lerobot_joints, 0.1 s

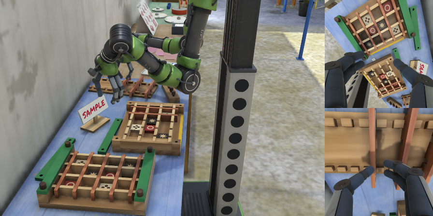R joints 30 -7 98 17 -54 154, 437 -397 96, -1 1 -100, -99 16 1, 19, tips 0 -18 146, 12 18 146, -12 17 146. L joints 35 8 126 43 -113 128, 440 390 351, 3 2 -100, 76 -64 1, 59, tips 0 39 146, 12 -38 147, -12 -38 147. Torso joints 809. Base. Camera 287 1548 914, -3 -88 -47, -100 3 1
{"right_j1.pos": 30.3, "right_j2.pos": -7.3, "right_j3.pos": 98.0, "right_j4.pos": 16.8, "right_j5.pos": -54.4, "right_j6.pos": 154.0, "right_grip.pos": 15, "right_thumb_x.pos": 0.0, "right_thumb_y.pos": -18.4, "right_thumb_z.pos": 145.5, "right_index_x.pos": 11.5, "right_index_y.pos": 17.7, "right_index_z.pos": 146.4, "right_middle_x.pos": -11.5, "right_middle_y.pos": 17.4, "right_middle_z.pos": 146.5, "left_j1.pos": 35.3, "left_j2.pos": 8.0, "left_j3.pos": 125.5, "left_j4.pos": 42.6, "left_j5.pos": -112.7, "left_j6.pos": 128.3, "left_grip.pos": 47, "left_thumb_x.pos": 0.0, "left_thumb_y.pos": 38.8, "left_thumb_z.pos": 145.7, "left_index_x.pos": 11.5, "left_index_y.pos": -37.7, "left_index_z.pos": 146.7, "left_middle_x.pos": -11.5, "left_middle_y.pos": -37.7, "left_middle_z.pos": 146.7, "t1.pos": 809.4, "forward.pos": 0.0, "left.pos": 0.0, "turn_left.pos": 0.0}

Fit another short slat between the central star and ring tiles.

{"right_j1.pos": 32.0, "right_j2.pos": -4.4, "right_j3.pos": 91.7, "right_j4.pos": 14.0, "right_j5.pos": -49.2, "right_j6.pos": 158.5, "right_grip.pos": 15, "right_thumb_x.pos": 0.0, "right_thumb_y.pos": -18.6, "right_thumb_z.pos": 145.6, "right_index_x.pos": 11.5, "right_index_y.pos": 17.3, "right_index_z.pos": 146.3, "right_middle_x.pos": -11.5, "right_middle_y.pos": 17.1, "right_middle_z.pos": 146.4, "left_j1.pos": 35.4, "left_j2.pos": 8.0, "left_j3.pos": 125.6, "left_j4.pos": 42.7, "left_j5.pos": -112.7, "left_j6.pos": 128.3, "left_grip.pos": 47, "left_thumb_x.pos": 0.0, "left_thumb_y.pos": 38.7, "left_thumb_z.pos": 145.8, "left_index_x.pos": 11.5, "left_index_y.pos": -38.5, "left_index_z.pos": 146.7, "left_middle_x.pos": -11.5, "left_middle_y.pos": -38.6, "left_middle_z.pos": 146.7, "t1.pos": 809.4, "forward.pos": 0.1, "left.pos": 0.0, "turn_left.pos": 0.0}
